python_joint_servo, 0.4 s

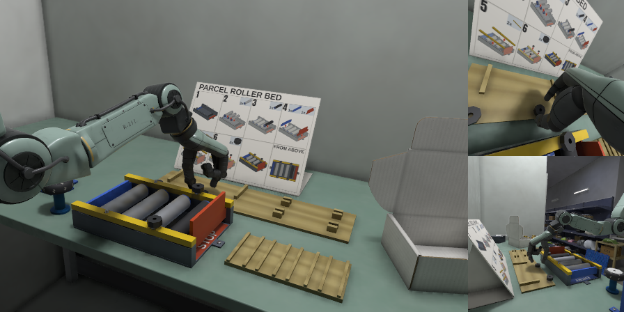R joints 0 24 78 -15 -69 25, 743 -35 871, -1 0 -100, 91 -41 -1, 23, tips 19 27 149, 20 86 149, 8 52 89, -13 49 80. Torso joints 703. Camera 15 -529 1283, 82 46 -35, 51 -86 6
arm.servo_j([0.005, 0.427, 1.365, -0.264, -1.208, 0.441])
arm.gripper.move(0.023)
arm.move_thumb(0.019, 0.027, 0.149)
arm.move_index(0.020, 0.086, 0.149)
arm.move_middle(0.008, 0.052, 0.089)
arm.move_ring(-0.013, 0.049, 0.080)
torso.move(0.703)

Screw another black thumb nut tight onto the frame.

arm.servo_j([0.007, 0.417, 1.316, -0.264, -1.146, 0.448])
arm.move_middle(0.007, 0.053, 0.089)
